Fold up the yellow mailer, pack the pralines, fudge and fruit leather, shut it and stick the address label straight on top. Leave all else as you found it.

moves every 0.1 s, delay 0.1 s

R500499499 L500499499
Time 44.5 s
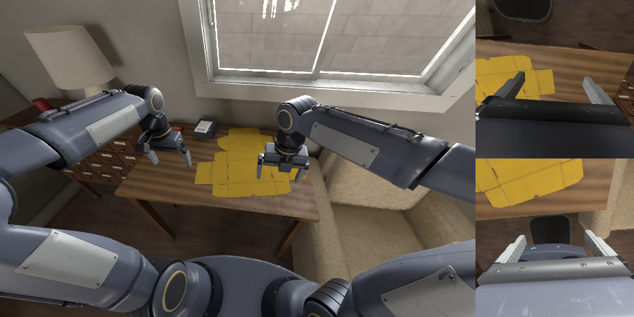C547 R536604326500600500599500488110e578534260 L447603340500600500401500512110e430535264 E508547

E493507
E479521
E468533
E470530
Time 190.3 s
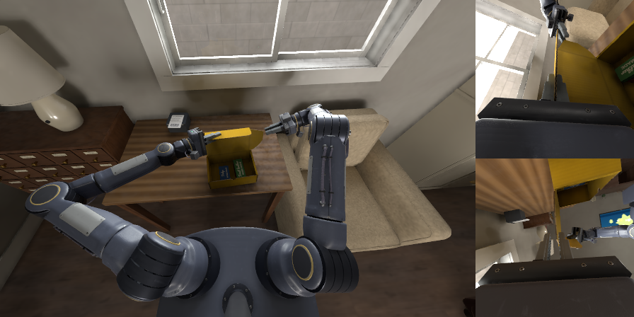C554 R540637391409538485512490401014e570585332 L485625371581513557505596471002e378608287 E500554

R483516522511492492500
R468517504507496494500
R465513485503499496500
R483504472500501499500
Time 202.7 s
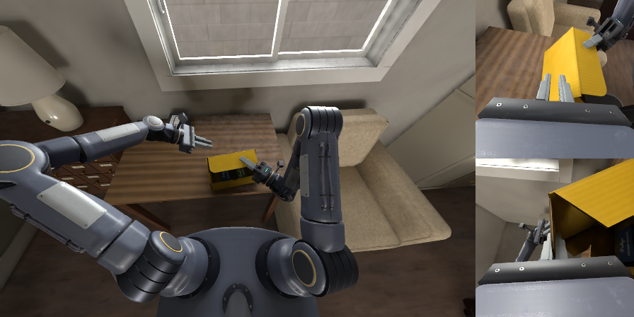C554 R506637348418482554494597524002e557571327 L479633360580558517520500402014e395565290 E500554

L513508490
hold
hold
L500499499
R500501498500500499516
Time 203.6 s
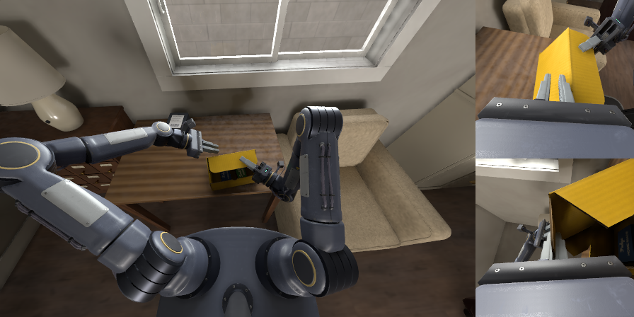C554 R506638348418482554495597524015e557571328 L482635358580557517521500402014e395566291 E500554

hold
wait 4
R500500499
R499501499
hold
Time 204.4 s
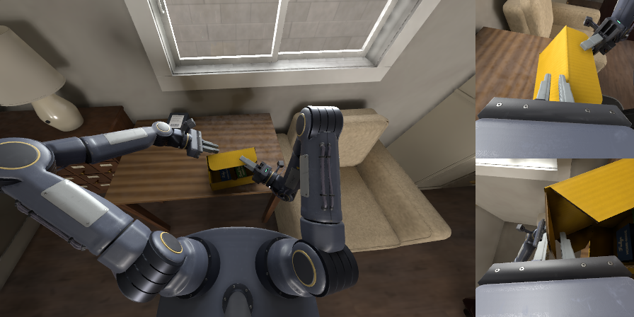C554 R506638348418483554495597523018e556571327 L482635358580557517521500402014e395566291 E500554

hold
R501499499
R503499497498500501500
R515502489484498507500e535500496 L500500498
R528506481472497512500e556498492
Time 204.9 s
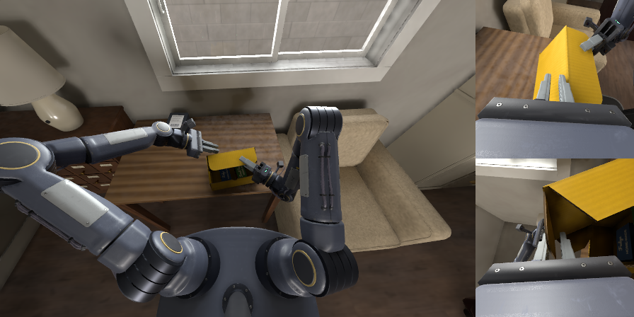C554 R507638347418484554493598520018e562571327 L482635358580557517521500402014e395566290 E500554

R536506477475498505500e546488484 L502500497
R534506476485497493500e524476479 L502501497
R529505479490495486500 L501502496
R519504484491494485500 L501504495
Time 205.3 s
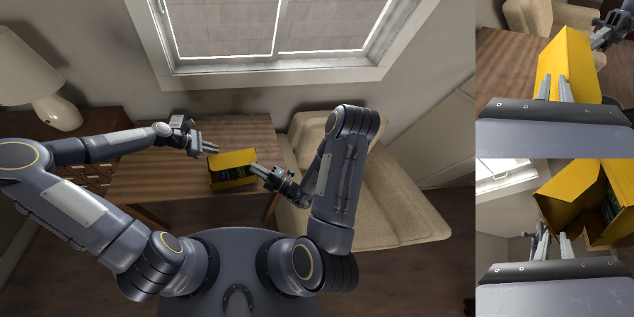C554 R521641338416501554493599488018e575562319 L482635358580557517521500402014e395566290 E500554

R492500490492492487500 L501506492e495506499
R465495494493491490500 L502508490e495506499
R450492496494491492500 L502509489
R450492496495491492500 L502509490
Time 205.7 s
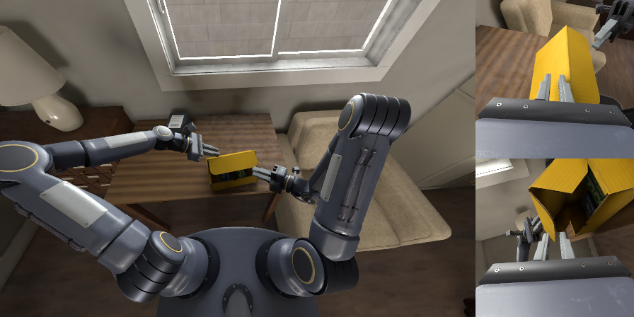C554 R514640335412521543512597477018e566548309 L483638354580557517521500402014e393568290 E500554

R452492496495491492500 L501506493
R455492496496492493500
R471494497497495495500
hold
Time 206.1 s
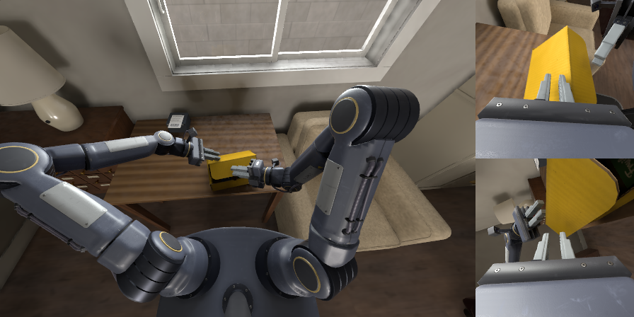C554 R494637333411533530526593474018e557541300 L483640352580557517521500402014e393568290 E500554

R500499499500500500500
hold
hold
R498507500500498500496 L503501493500498500500
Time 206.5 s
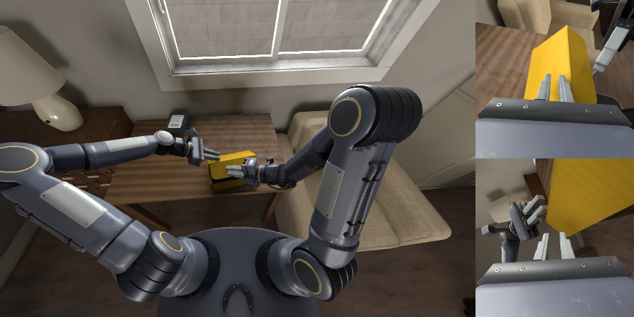C554 R493637333411534529527592473018e557541300 L483640352580557517521500402014e393568290 E500554

R495515502500497500500 L506502487500497500500
R495522504 L506503488
R498525505500499500500e485523527 L503503493
R499524506 L502504495
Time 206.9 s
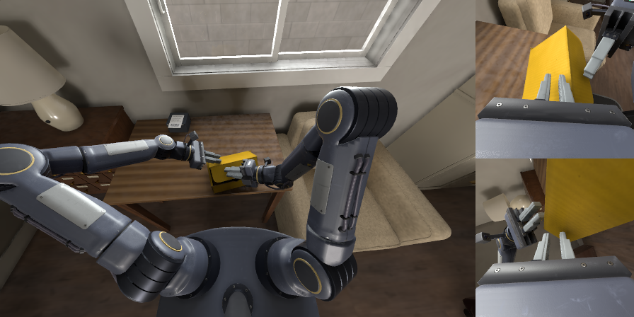C554 R491645334410534527528592474015e552548310 L485641349580557519523500403014e392568288 E500554

R499521505 L502506495
R500516503 L502506495
R501512501 L502507494
R501511499 L502508494
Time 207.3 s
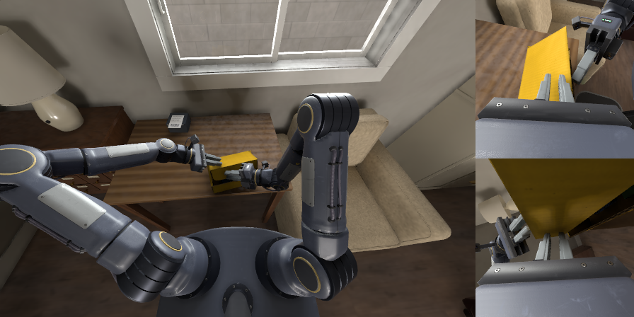C554 R491653336410535526528592474014e549555317 L485644347580557519524500403014e391569289 E500554

R501511497 L502509493
R501512497 L502511493
R502511496 L502512493
R505506492 L502514493
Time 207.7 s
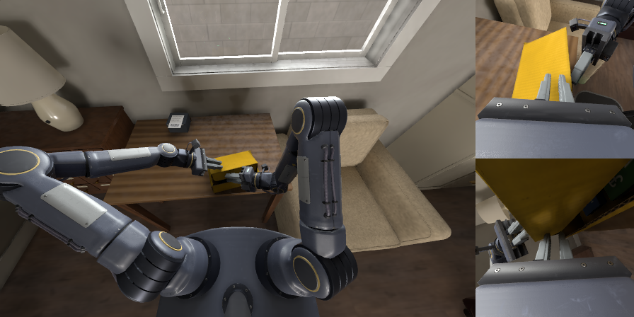C554 R491658335410535526528592474014e548561321 L486648345580557519524500403014e390572290 E500554

R512500487 L502516493
R527493488 L501517493
R542487491 L501517494
R551482499e532483484 L501518496
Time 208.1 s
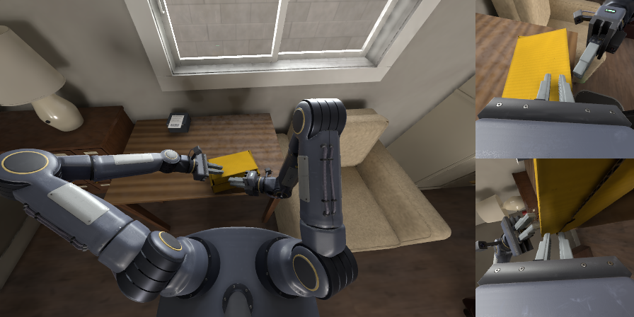C554 R500658331410535526528592474014e556558319 L486655342580557519524500403014e388578292 E500554

R552478507e530481479 L501516497
R551476516e527481478 L501513498
R549477524e523485481 L501511499
R537482535e512494491 L500507499
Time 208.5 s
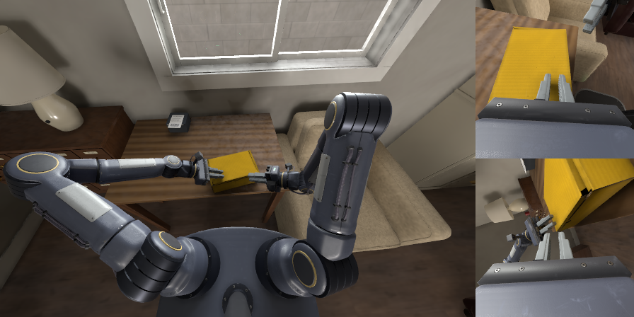C554 R521648336410534526528592474014e567550311 L487662342580557519523500403014e387583295 E500554

R525488541e504502500 L500503500
R512494528
hold
R500498500
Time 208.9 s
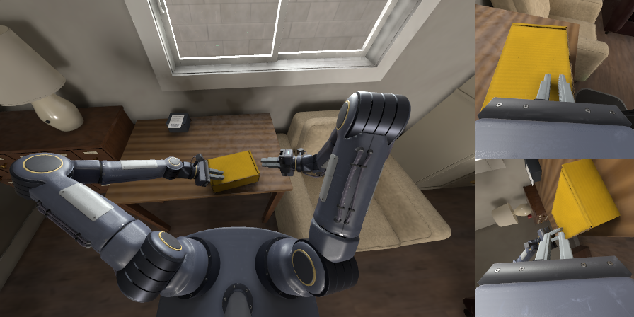C554 R531644349410535526528592473014e568551310 L486663342580557519523500403014e387584295 E500554

hold
L497497498502499500518
L481486496509497502500
R500500499 L464473494516496503500
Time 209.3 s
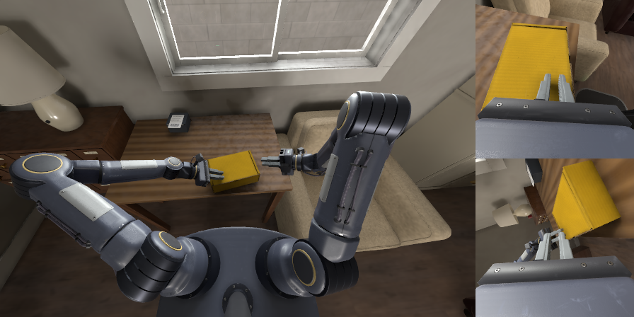C554 R530644349410535526528592473014e568550310 L485662341579557521524502403014e385582290 E500554

L454469497520496504500
L453474504521498505500
L453483517521500507500e485509455
L454491528521501508500
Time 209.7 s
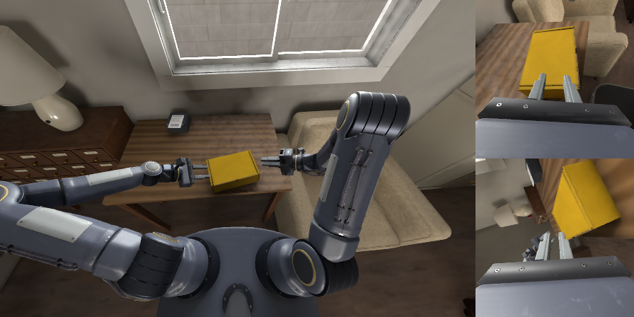C554 R530644349410535526528592474014e568551311 L466651342574554541527532409032e378580266 E500554

L456497534520502508500
L456499536519503509500
L458499536518503509500
L459499536517502509500
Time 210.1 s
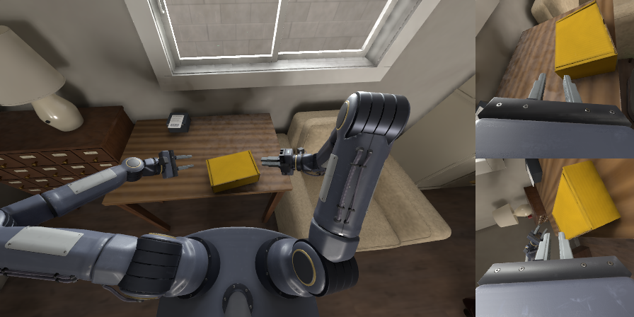C554 R530644349410535526528592474014e569551311 L446650356569549553518560422032e373590261 E500554

L458501538517501508500
L461501539516500507500
L464502541514499507500
L466502542512498506500e500530517
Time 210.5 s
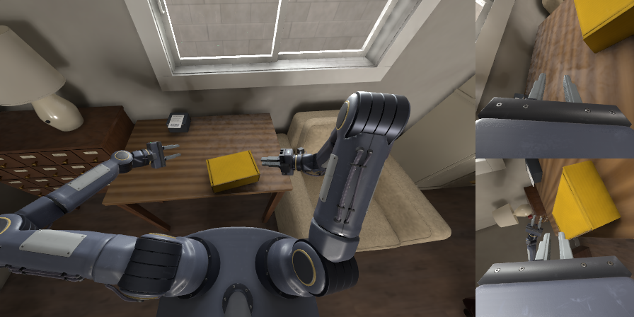C554 R530644349410535526528592474014e569551311 L428650373564543564508578439032e372604265 E500554

L467503543511497505500e502532521
L468503544510496505500e505531523
L468503546510496504500e508528527
L468503545510496504500e511527531
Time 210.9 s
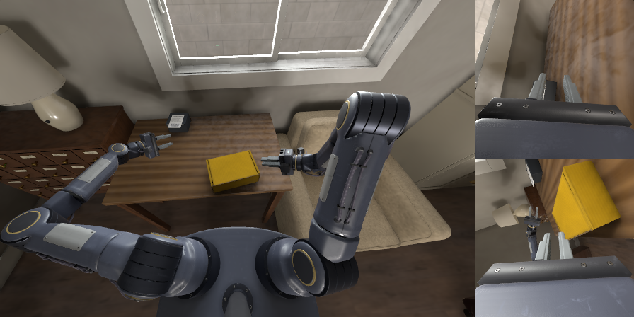C554 R530644349410535526528592474014e569551311 L413652393558537572504588452032e374617275 E500554

L468503545511496505500
L470503542510496504500
L482502525506497502500
hold
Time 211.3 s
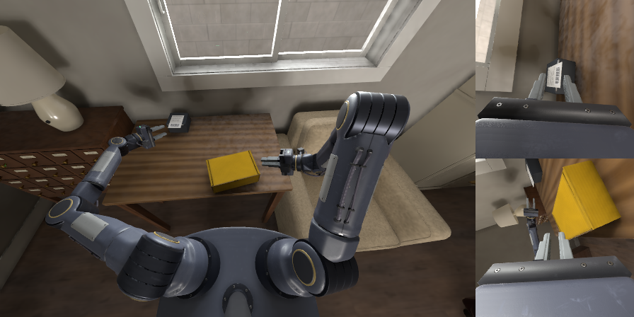C554 R530644349410535526528592473014e569551310 L400654411553529580501594465032e379627287 E500554

hold
L501498499
hold
L502501501502500500500
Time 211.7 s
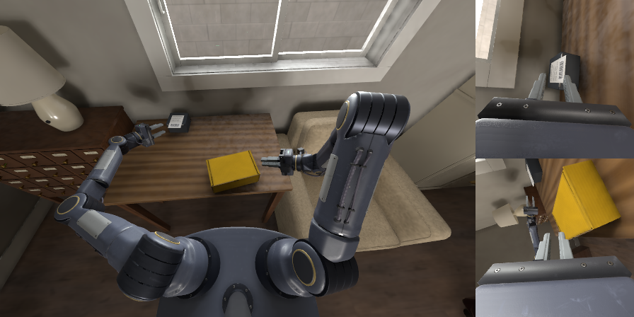C554 R530644349410535526528592474014e569551311 L399654412552529580501594466032e379627287 E500554

L507513510511501500500
L513526520520501500500
L516527523518500500500
L515518522512499500500
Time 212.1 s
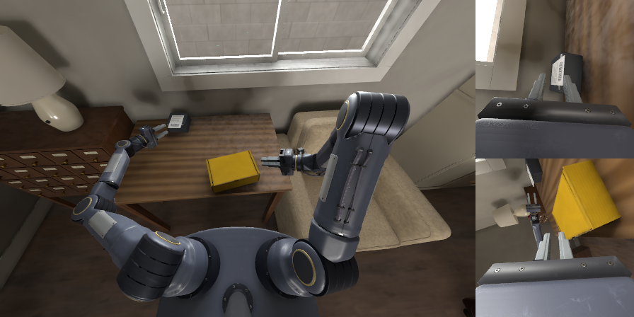C554 R530644349410535526528592474014e569551311 L403662417553513584500599484032e388644293 E500554

L514507519
L512503516502500500500
L508500510
hold
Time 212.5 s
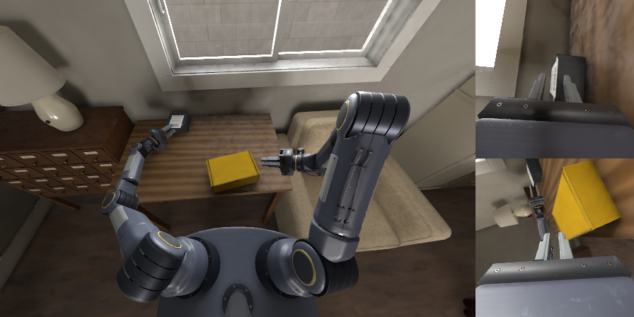C554 R530644349410535526528592474014e569551310 L408665425553507585500600492032e395647301 E500554

hold
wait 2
L500499499500500500468
hold
hold
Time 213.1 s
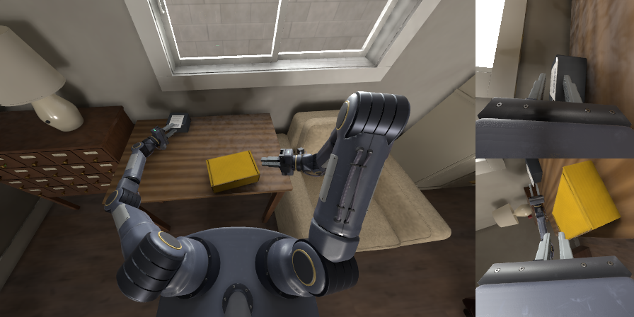C554 R530644349410535526528592474014e569551310 L408666426553507585501600492032e395647301 E500554

hold
hold
hold
hold
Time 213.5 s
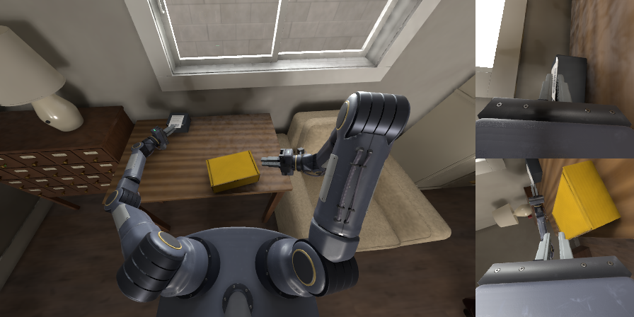C554 R530644349410535526528592474014e569551310 L408666426553507585500600492000e395646301 E500554

L501499499
hold
hold
R501500504501498499500 L501498489
R501500508501497497500 L501495480
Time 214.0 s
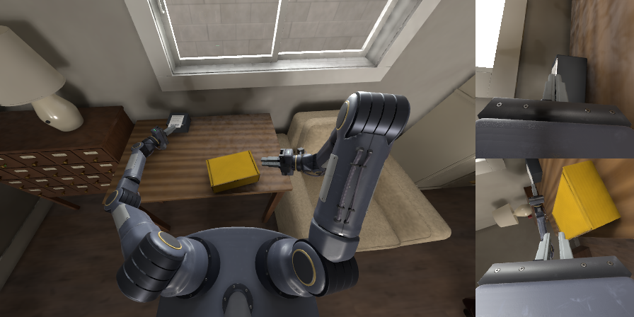C554 R530644349410535526528592474014e568551311 L408666426552507585500600492000e394647300 E500554

R501499509501496496500 L500485474
R502499510501496496500 L501474477500500500500
R502501511501497497500 L509466479500498501500e479488474
R502501511501497497500 L519461478500496500500e478484472
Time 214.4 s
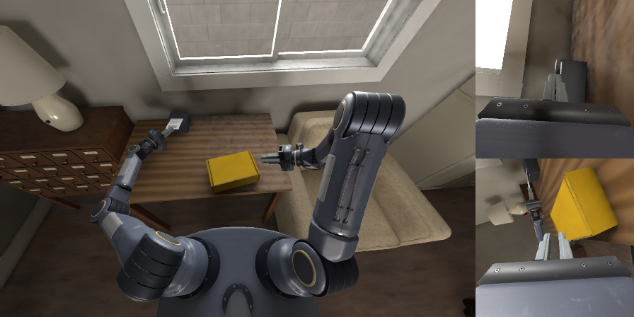C554 R531645354411539521534591477014e567551312 L408658416552507585500600491000e385644287 E500554

R502500510501496496500 L530467472500496500500e480484470
R502500510501496496500 L539477466500496500500
R502500510501497496500 L543487461501497500500
R502501510501497496500 L545493458501498500500
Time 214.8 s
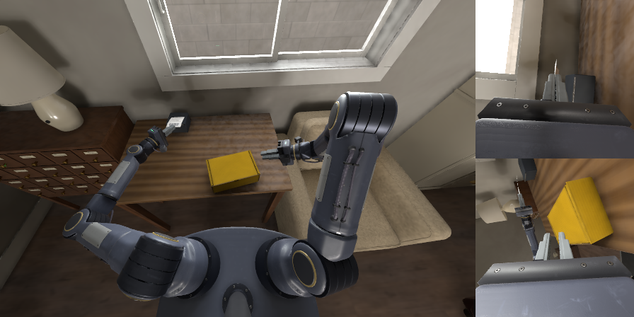C554 R531645359412544517541589480014e565552313 L422646404546508589500600491000e377637274 E500554

R501500510501497496500 L544496459500498500500
R501500510501496497500 L545497459500498500500
R502500510500496497500 L545497458500498500500
R502501510501497496500 L544497458500498500500
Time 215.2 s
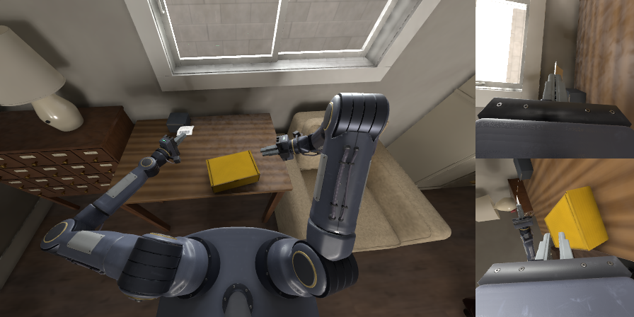C554 R532645364413548513546587484014e563554315 L441645386542507590501600491000e374633267 E500554

R502500510501497496500 L544497459500498500500
R502500510501496496500 L544497459501498500500
R501500510501496496500 L544497460501498500500
R501500511501497497500 L546497461500498500500
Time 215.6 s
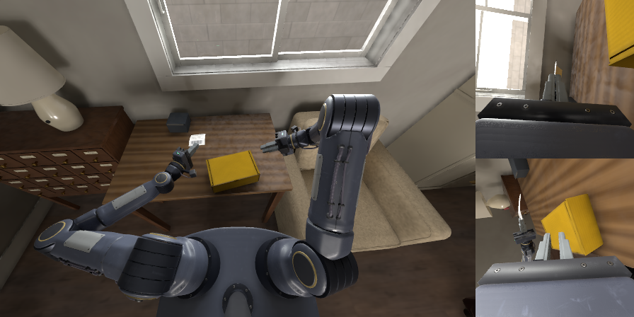C554 R532646368416554508552584487014e561555316 L460644369539507592501600492000e375633269 E500554

R501500510501497497500e493507506 L548498466
R502501510501496496500 L551499473500499500500
R501500510501496496500 L556500482e541538556
R502500510500497496500 L558502491500499500500
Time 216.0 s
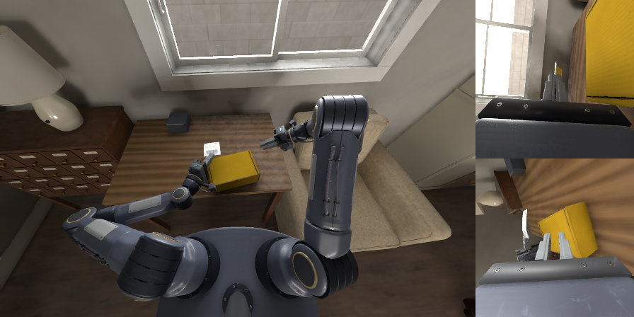C554 R532646373419558505558581491014e558558319 L481643356537507592502600492000e385645288 E500554

R502500510501497497500 L560504497e561528561
R501500510501496497500 L560504500e563502566
R501501510501496496500 L560504501e566480567
R501500510501497496500 L555502501e564477553
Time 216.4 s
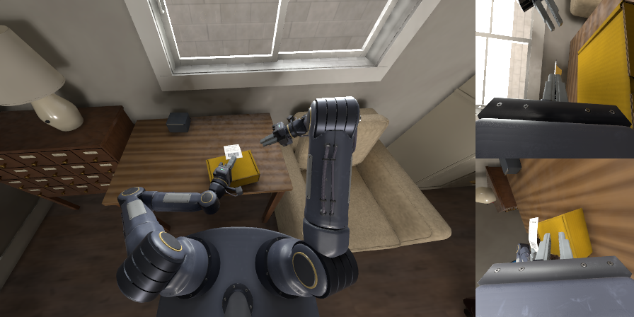C554 R533646378422562501562578495014e556560321 L506645355537507593502600492000e412648316 E500554

L536500499e542486530
R500499501 L513500499e514494510
L500499499e501498501
hold
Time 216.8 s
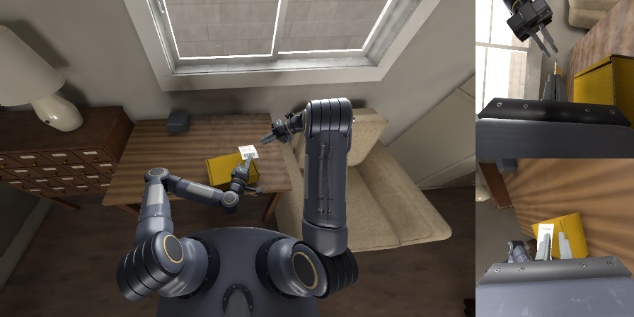C554 R533646380423564500564577497014e556561321 L519646356536507593502600492000e422644323 E500554

B499500501
B492504511
B480510526
R498498497 B470514538
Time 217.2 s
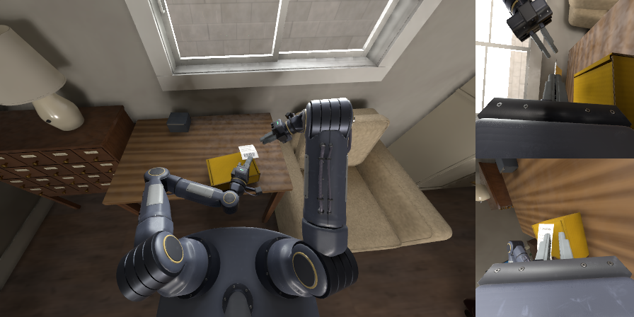C554 R533647380423564500564577497014e555561320 L518646355537507593502600491000e422644323 E500554

B471513536
B482509523
hold
hold
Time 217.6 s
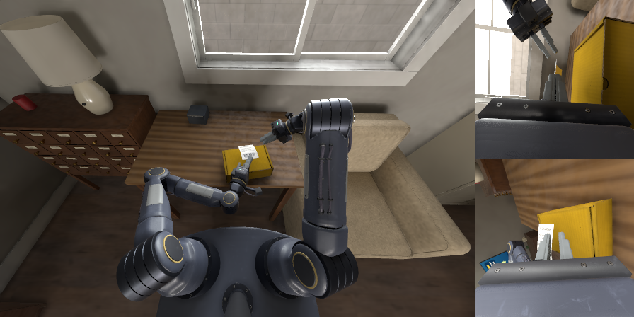C554 R533646381424565500565576497014e557562323 L519646356537507593502600492000e423644325 E500554

hold
hold
hold
hold
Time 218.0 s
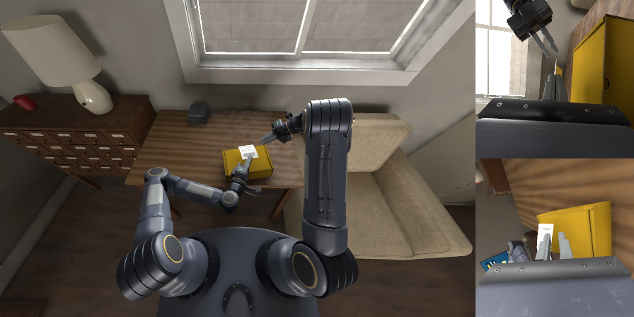C554 R533646380423564500564577497014e556561321 L518646356537507593502600492000e422644323 E500554

hold
R487503497 L500508498
R473507495 L500517497
R467508494 L499521497e499502499
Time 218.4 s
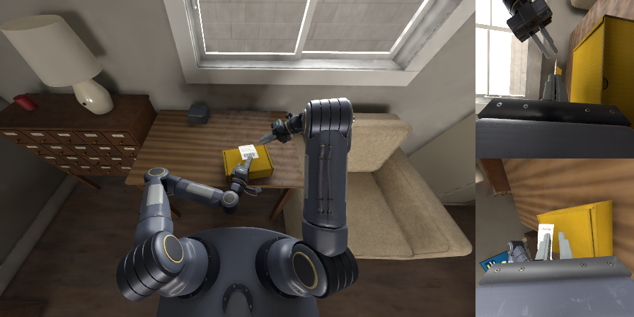C554 R531647380423564500564577497014e555561321 L518647356537507593502600492000e422645323 E500554

R470509494 L499521498e500493504
R477512495 L499521498500501500500e500495502
R485516496 L499520498e499503498
R490516497 L500512498
